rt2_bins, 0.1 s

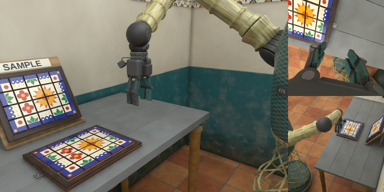R 670 -129 167, 0 0 -100, -70 -72 0, 64. Base. Camera 722 671 410, -8 -96 -28, -100 9 -1

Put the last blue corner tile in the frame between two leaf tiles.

1 128 128 128 128 128 128 108 128 128 128
